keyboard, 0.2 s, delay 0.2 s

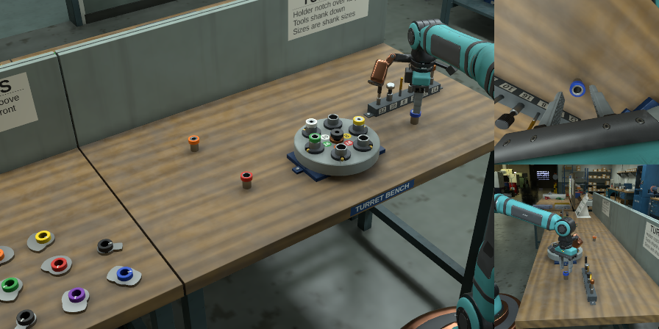R 466 1038 1718, 0 100 0, -20 0 -98, 48. Base. Camera 1102, -2 59 81, 100 3 0

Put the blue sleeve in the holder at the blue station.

> f11
